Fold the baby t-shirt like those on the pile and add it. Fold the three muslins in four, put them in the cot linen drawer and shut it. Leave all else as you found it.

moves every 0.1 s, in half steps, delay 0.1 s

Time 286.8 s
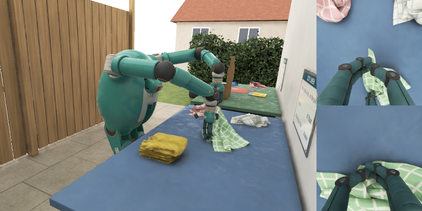C515 R569613521500600500499500600000t500495644i512499644m488505647e507524492 L590583579500600500589500455000t500500645i512498646m488495647e575506649

R502502499
hold
hold
hold
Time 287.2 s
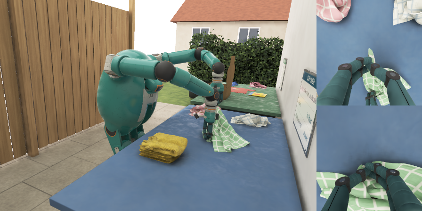C515 R569613520500600500499500600000t500496644i512499644m488505647e507524492 L590583579500600500589500455000t500500645i512498646m488495647e575506649

hold
hold
hold
R503502501
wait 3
R496494500
R493486499500502500500
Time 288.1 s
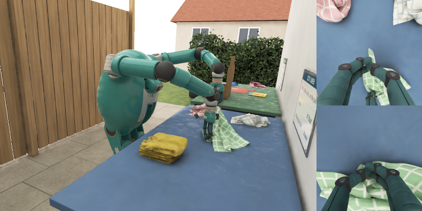C515 R569613521500600500499500600000t500496644i512499644m488505647e507524492 L590583579500600500589500455000t500500645i512498646m488495647e575506649

R489474497500504500500
R487466496500504500500
R484462495500506500500e486468487
R484462495500506500500e486466487
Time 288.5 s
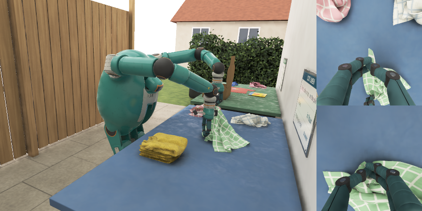C515 R566606520500600500502500600000t500497644i512500645m488504647e504518489 L590583579500600500589500455000t500500644i512498646m488495647e575506649

R485462497500506500500i500486492e485470488
R485464497501506502500m500481490e485476488
R487462496501504502500e485474488
R484466495501504502500
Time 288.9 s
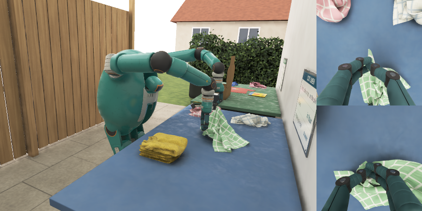C515 R563598519500600500506500600000t500497644i512500645m488504647e501512486 L590583579500600500589500455000t500500644i512498646m488495647e575506649

R487472497500504500500
R493478499500504500500
R495490498
hold
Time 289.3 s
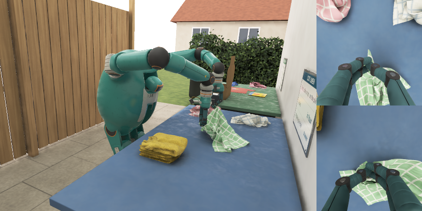C515 R561593518500600500509500600000t500497644i512500645m488504647e499509484 L590583579500600500589500455000t500500644i512498646m488495647e575506649

hold
hold
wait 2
R500486496500502500500 L503490496
R502470490 L504478491
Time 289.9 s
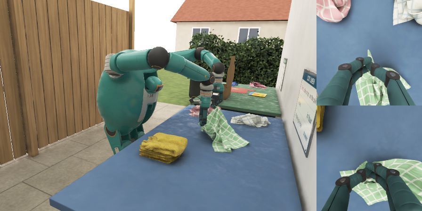C515 R561593518500600500509500600000t500497644i512500645m488504647e499509484 L590583579500600500589500455000t500500644i512498646m488495647e575506649

R503450485499504498500 L505464488
R502438481500508500500 L506456486
R501430479500510500500e483464498 L508450485
R502432481500508500500e484462499 L508450485
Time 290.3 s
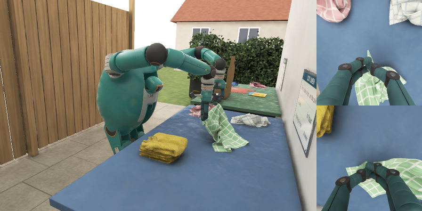C515 R561583515500600500513500599000t500497644i512500645m488504647e496504483 L592576576500600500589500455000t500500644i512498646m488495647e574503647

R501430484500508500500e484466499 L504448487
R499434489501508502500e487472500 L503448489
R498428492500506500500e488468504 L503442492
R497430495500506500500e489468505 L501442497
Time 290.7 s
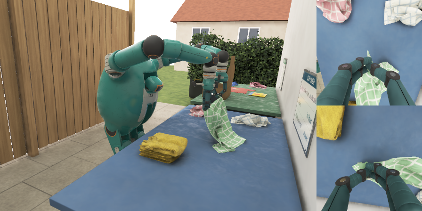C515 R561567511500600500519500598000t500497644i512500645m488504647e493497483 L593564573500600500589500454000t500500644i512498646m488495647e573498645

R498430496e490470507 L498440501
R498430496500504500500e493472508 L499438498
R498430496500504500500e493472508 L499438498
R496432497501504502500e494472510 L499438498
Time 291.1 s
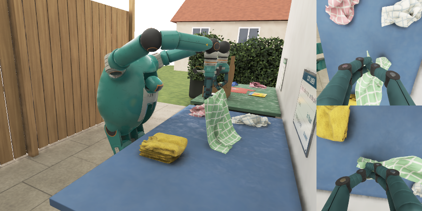C515 R561550510500600500523500597000t500497644i512500645m488504647e490489485 L593549573500600500589500454000t500500644i512498646m488495647e571492643

R497430499500504500500e496472513 L500434500500498500500
R499428498500504500500e495472516 L499432498
R499428498 L497430499
R499432498500504500500 L497432499
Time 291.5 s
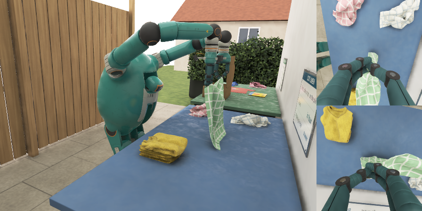C515 R561536510500600500526500597000t500497644i512500645m488503647e489484487 L593536573500600500589500455000t500500644i512498646m488496647e568487642

R499430498 L499430498
R498430501500504500500 L500430500
R498444501 L500442500
R500462500 L500458500
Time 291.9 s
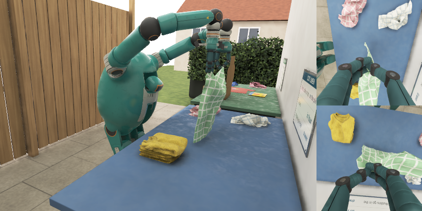C515 R560519509500600500529499596000t500497644i512500645m488503647e490478492 L593519573500600500589500455000t500500644i512498646m488496647e565480638

R500480500 L500478500
hold
R500500500
hold
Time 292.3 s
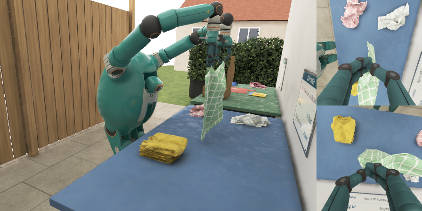C515 R560515509500600500529500596000t500497644i512500645m488503647e490477493 L593515572500600500589500454000t500500644i512498646m488496647e564479637

hold
hold
hold
hold
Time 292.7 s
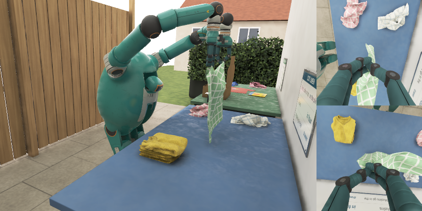C515 R560515509500600500529500596000t500497644i512500645m488503647e490477493 L593515572500600500589500454000t500500644i512498646m488496647e564479637

hold
hold
hold
hold
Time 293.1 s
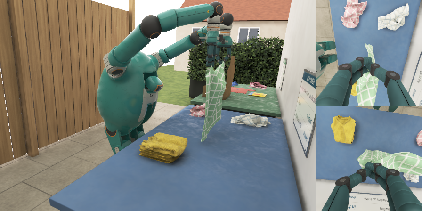C515 R560515509500600500529500596000t500497644i512500645m488503647e490477493 L593515572500600500589500455000t500500644i512498646m488496647e564479637

hold
hold
hold
hold
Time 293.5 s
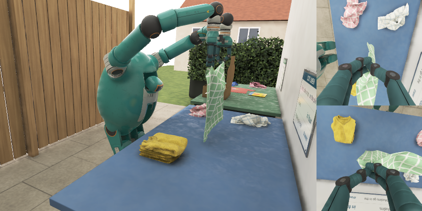C515 R560515509500600500529500596000t500497644i512500645m488503647e490477493 L593515572500600500589500455000t500500644i512498646m488496647e564479637

hold
hold
hold
hold
